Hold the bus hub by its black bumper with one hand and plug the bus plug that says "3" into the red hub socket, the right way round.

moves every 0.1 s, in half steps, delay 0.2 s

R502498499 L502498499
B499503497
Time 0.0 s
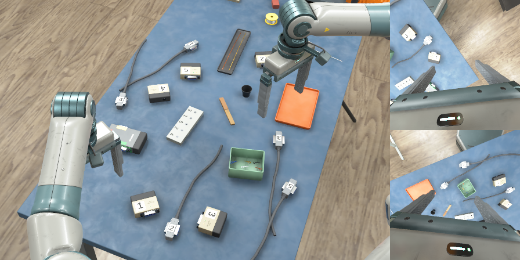C550 R558739473500600500424500435128e642685479 L443744407500600500424500435128e452689323

B498510488
B496521475
B493531462
R497496492 B491540452
B490548443
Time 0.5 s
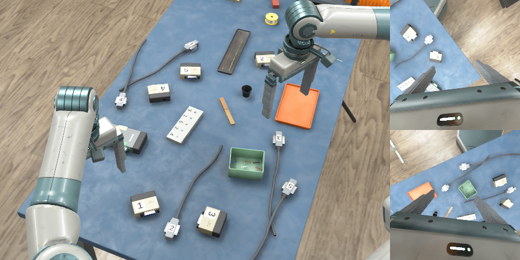C550 R562739471500600499420500440128e645685475 L444744412500600500420500439128e449689326

B490555435
B490560429
B489563425
B489564423
B489563424
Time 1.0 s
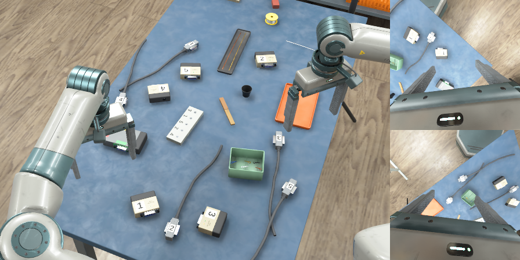C550 R577739456500600500408500460128e658685442 L449744426500600500408500460128e434689341

B489561426
B489557431
B491551438
L501498497 B492544447
B493536457
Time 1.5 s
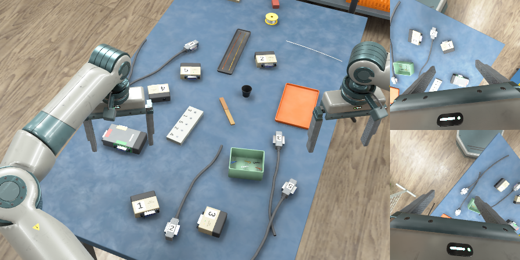C550 R590739435500600500401500487128e664685399 L458744441500600500401500486128e421689364

B494526468
B496516480
B498507491
B500506494
B501514488
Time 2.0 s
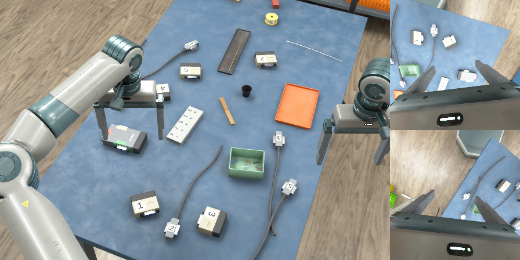C550 R593739425500600500400500499128e663685377 L463744447500600500400500499128e417689377

B501525479
B501535471
B501544464
B501552457
B502557451
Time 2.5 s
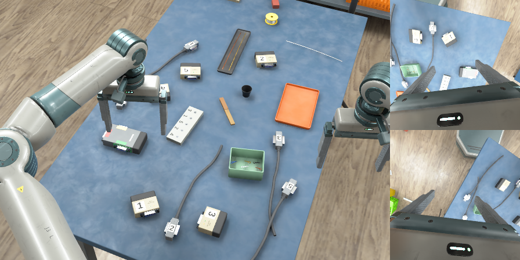C550 R592739421500600500400500507128e658685369 L464744453500600500400500506128e413689385

B503562447
B504565444
B504567442
B504568442
B503567443
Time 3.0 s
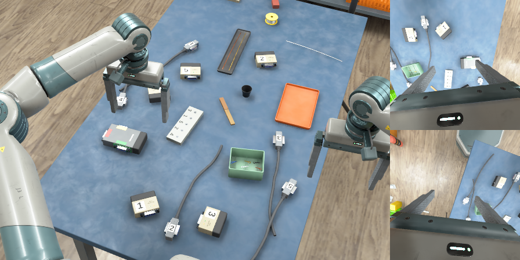C550 R585739411500600500403500526128e641685348 L466744467500600500403500526128e403689409

B503564446
B503560449
B503554454
B502547459
B501539466
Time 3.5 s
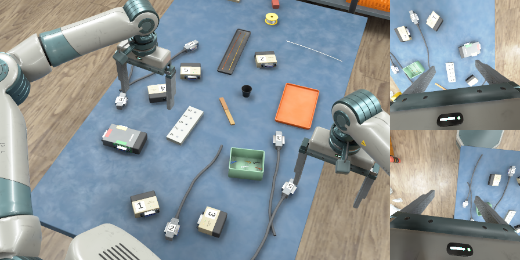C550 R576738402500600500411500545128e617685329 L470744482500600500411500545128e397689439

B501530474
B500521483
B500511491
hold
hold
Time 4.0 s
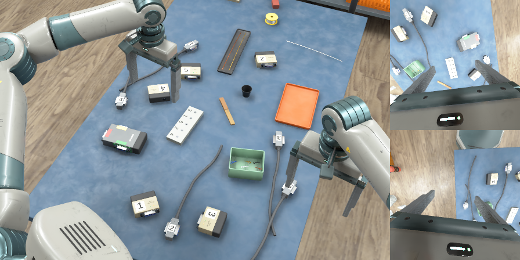C550 R571739399500600500416500554128e602685321 L474744489500600500416500554128e397689455

hold
hold
hold
L513504500501504497495
L532514500504510492489
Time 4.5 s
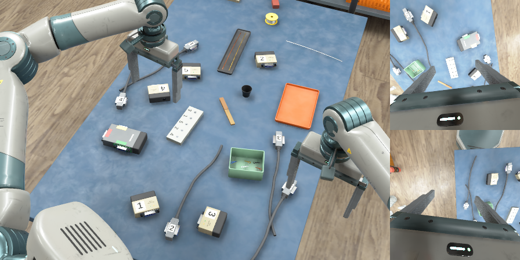C550 R571739399500600500416500554128e602685320 L474744489500600500416500554128e397689456

L561528500506520487500
L587540501509530482495
L609550502511538477500
L622554504512540475494e551542514
L626558503514542472500e551544514
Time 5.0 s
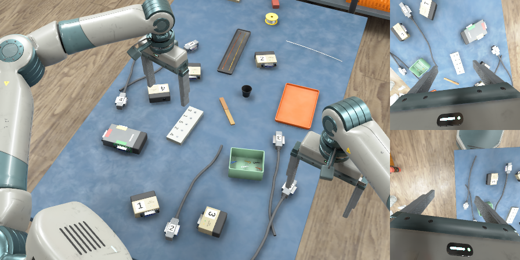C550 R571739399500600500416500554128e602685320 L485749489507600503423504564112e400692457

L628558502514542472495
L630556501514544472500
L630556501514542472495
L630556501515542469500
L628556502515542469494e563568505
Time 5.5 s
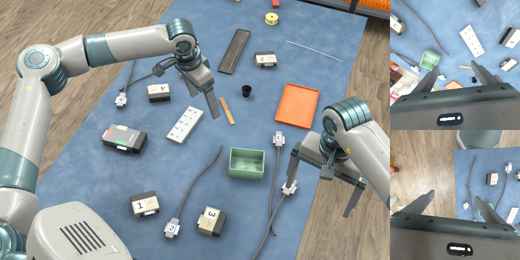C550 R571739399500600500416500554128e602684320 L512762490527596506448510585096e411701460

L627556500515542469500e568570502
L627556500514542472495e575574495
L626556498514542472500e581580491
L625556499514542472494e588580484
L620554498514542472500
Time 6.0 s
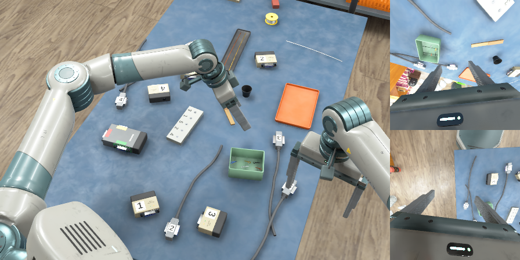C550 R571739399500600500416500554128e602685320 L540774490547588502479509597085e425715461

L612550499514538472495
L590538498511530477500
L563528499509520484500
L534514499505510490500
L515506499502504495500
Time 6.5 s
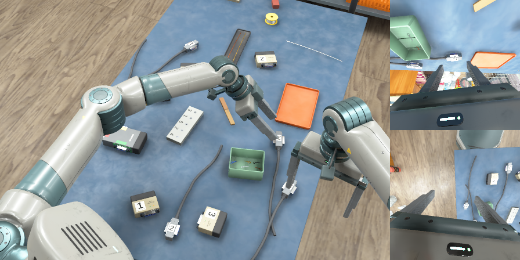C550 R571739399500600500416500554128e602685320 L563785490562578493508502600074e443730456

hold
hold
hold
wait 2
L495494498
hold
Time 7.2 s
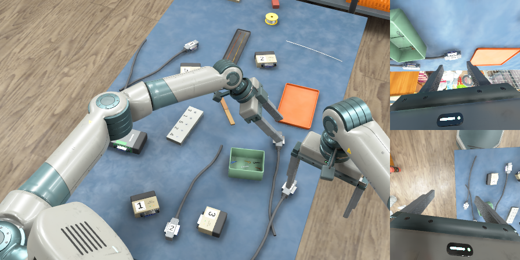C550 R571739399500600500416500554128e602685320 L566786490564577493511500599074e448734455

hold
L497496497
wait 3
L499508496
L500522494500498500500
L503536490
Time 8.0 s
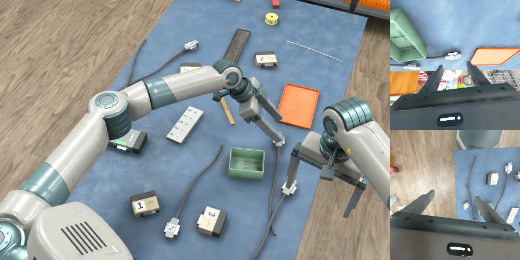C550 R571739399500600500416500554128e602685320 L566786490564577493511500599074e447733455

L503544490500496500500
L501542491
L500536494
L499524496e511514494
L497518497e509510495
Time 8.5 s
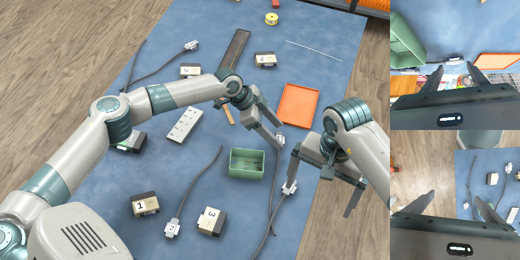C550 R571739399500600500416500554128e602685320 L567793489564577494509500600074e447737454

L497508499e509504495
hold
L498506501
hold
hold
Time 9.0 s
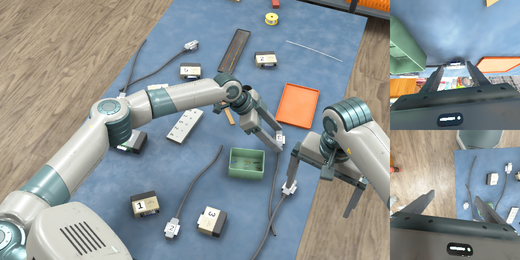C550 R571739399500600500416500554128e602684320 L567796489564577494509501600074e448739454

hold
L494502502
L492498501
L492500501
L494500500
